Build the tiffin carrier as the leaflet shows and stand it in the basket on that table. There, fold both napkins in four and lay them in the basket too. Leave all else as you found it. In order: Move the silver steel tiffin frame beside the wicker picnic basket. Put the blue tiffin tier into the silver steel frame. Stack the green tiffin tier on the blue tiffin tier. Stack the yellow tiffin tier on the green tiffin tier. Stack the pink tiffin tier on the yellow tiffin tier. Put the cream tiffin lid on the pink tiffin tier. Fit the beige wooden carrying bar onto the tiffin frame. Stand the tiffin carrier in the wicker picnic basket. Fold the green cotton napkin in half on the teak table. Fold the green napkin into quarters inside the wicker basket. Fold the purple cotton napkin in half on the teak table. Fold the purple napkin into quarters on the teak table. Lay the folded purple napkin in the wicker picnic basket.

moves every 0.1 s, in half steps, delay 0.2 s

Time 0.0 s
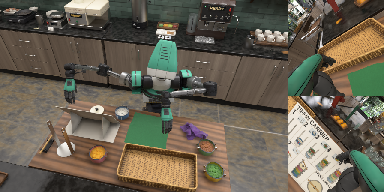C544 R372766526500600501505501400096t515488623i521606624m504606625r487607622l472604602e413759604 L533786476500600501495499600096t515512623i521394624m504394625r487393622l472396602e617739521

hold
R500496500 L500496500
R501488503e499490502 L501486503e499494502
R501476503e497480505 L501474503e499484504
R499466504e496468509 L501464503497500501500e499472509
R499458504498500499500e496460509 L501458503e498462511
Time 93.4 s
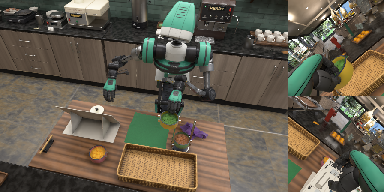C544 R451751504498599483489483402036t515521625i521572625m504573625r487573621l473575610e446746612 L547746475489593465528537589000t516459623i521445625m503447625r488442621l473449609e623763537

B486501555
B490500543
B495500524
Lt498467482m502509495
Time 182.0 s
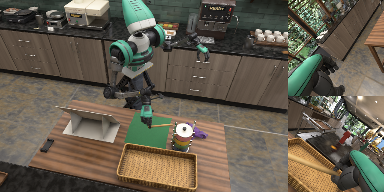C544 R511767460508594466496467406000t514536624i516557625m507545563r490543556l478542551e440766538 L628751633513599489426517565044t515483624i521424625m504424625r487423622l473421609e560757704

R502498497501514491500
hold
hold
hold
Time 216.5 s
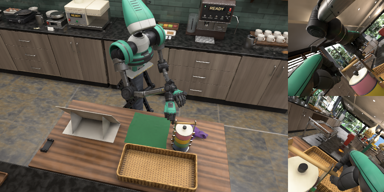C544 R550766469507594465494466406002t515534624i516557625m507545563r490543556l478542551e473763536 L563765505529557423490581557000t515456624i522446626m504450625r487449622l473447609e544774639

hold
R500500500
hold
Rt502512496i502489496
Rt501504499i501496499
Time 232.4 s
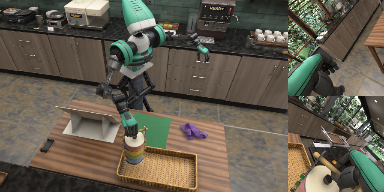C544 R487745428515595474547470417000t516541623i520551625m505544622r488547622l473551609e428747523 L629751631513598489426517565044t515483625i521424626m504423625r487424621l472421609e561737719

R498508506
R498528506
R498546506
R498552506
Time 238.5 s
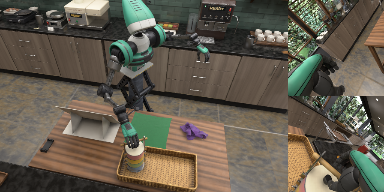C544 R487768428516595473547469418038t515520625i521573625m504573625r488573622l472575609e428756531 L629751632513598489426518565044t515483625i521424626m504423625r487424621l472421609e561737719

R500480500
R501462498
R501444498
R501442498
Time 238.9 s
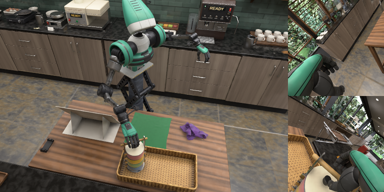C544 R488764428516595473547469417038t515520625i521573625m504573625r488573622l472575609e428755529 L629751632513598489426518565044t515483625i521424626m504423625r487424621l472421609e561737719

R500446500
R500458500
R500476500
hold
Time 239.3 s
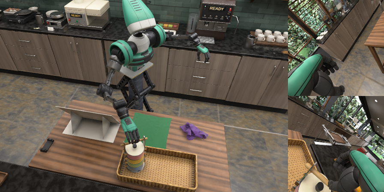C544 R488754428515595473547469417038t515520625i521573625m504573625r488573622l472575609e428751526 L629751632513598489426518565044t515483625i521424626m504423625r487424621l472421609e561737719

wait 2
R500498500 L500498500
Re501504496 Le503504499
R500496500e500508493 Le506512499
Re501514491 L500498500e509518497
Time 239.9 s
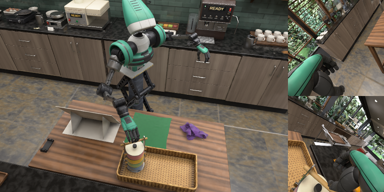C544 R488753428515595473547469417038t515520625i521573625m504573625r488573622l472575609e428750525 L629751632514598489426518565044t515483625i521424626m504423625r487424621l472421609e561737719

Re501518488 Le512522496
Re502520487 Le515524496
Re501524484 Le516528494
Re502524482 Le518528495
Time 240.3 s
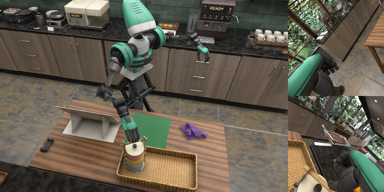C544 R488753428515595473547469417038t515520625i521573625m504573625r488573622l472575609e428754523 L629751632513598489426518565044t515483625i521424626m504423625r487424621l472421609e564742718

Re502524482 Le519530494
Re502522482 Le519528494
Re502522482 L500498500e519526494
Re504520483 Le516524494
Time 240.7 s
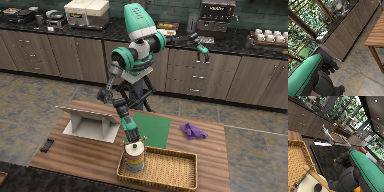C544 R487753428515595473547469417038t515520625i521573625m504573625r488573622l472575609e429759520 L629751632514598489426518565044t515483625i521424626m504423625r487424621l472421609e567748717

Re505518486 Le514522493
R500498500e502512489 L500498500e512516496
Re501510491 Le509512497
L499502502
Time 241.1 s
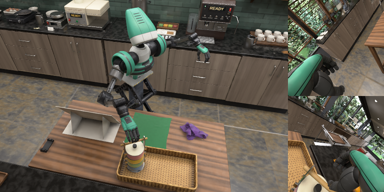C544 R487753428515595473547469417038t515520625i521573625m504573625r488573622l472575609e429763517 L629751631514598489426518565044t515483625i521424626m504423625r487424621l472421609e570753716

R500500500
hold
R500502500 L500502500
hold
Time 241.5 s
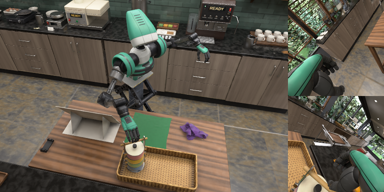C544 R488752428515595473547469417038t515520625i521573625m504573625r488573622l472575609e429764517 L629751632514598489426518565044t515483625i521424626m504423625r487424621l472421609e571753716

hold
R514500522502500501500t500497500i500503500m500503500r500503500l500504500 L500500500502502501500
R528500548505498503500 L500500500502504501500
R544498574507498505500l500503500 L500500500502506501500
R553498589509498504500 L502500501502506501500
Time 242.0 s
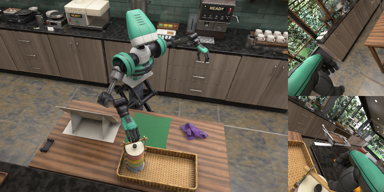C544 R489753431515595474547470417040t515519625i521575625m504575625r487575622l472577609e429765517 L629751631513599489427517566044t515483625i521424626m504423625r487424621l472421609e571753715

R559500598509498504500 L502500501502508501500
R561500599509498504500 L500500500502508501500
R561500599508498506500 L500500500503508502500
R559498598510498507500 L500498500503510502500
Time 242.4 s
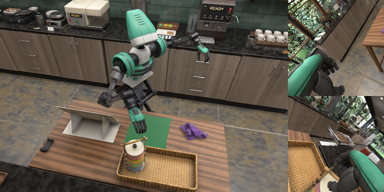C544 R500753449512597479549476416044t515518625i521576625m504576625r487576622l472579609e430767518 L629751632512599490430516570044t515483625i521424626m504423625r487424621l472421609e572752715

R561498599511498505500 L500498500503512502500
R561498599511498505500 L500500500503512502500
R561498599509498504500 L501500498505512503500
R562498600509498504500e540476474 L501500498505512503500
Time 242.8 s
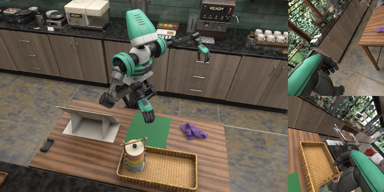C544 R512753470509598485550483415044t515518625i521576625m504576625r487576622l472579609e436766515 L629751632509599491436513575044t515483625i521424626m504423625r487424621l472421609e573751715

R562498600511498505500e534456468 L500500500503514502500
R559500598510498507500e540450469 L500500500503514502500
R559502598509498504500e550456476 L500498500503514502500
R559512598509498504500e557464481 L500500500505514503500
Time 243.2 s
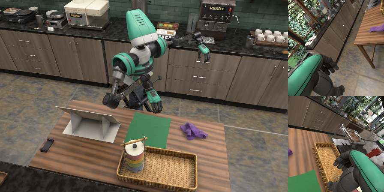C544 R525753491505599491552490415044t515518625i521576625m504576625r487576622l472579609e444759510 L629751632507600493443509582044t515483625i521424626m504423625r487424621l472421609e574749715

R558528595509498504500e556470485 L500500500505512503500
R556544589509498504500e551474489 L501498498503512502500
R548564579508498503500e536480493 L501498498503512502500
R540580566508498503500e526488498 L500500500505512503500
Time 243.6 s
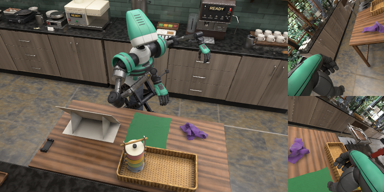C544 R537757512502600497553496415044t515518625i521576625m504576625r487576622l472579609e455752506 L629751632504600496451505587044t515483625i521424626m504423625r487424621l472421609e576746714

R528594551e512508503 L498498499505512503500
R520604535504500501500e503530509 L498498499503512502500
R511612522e491542513 L500500500502510501500
R508614510e483540515 L500498500502508501500
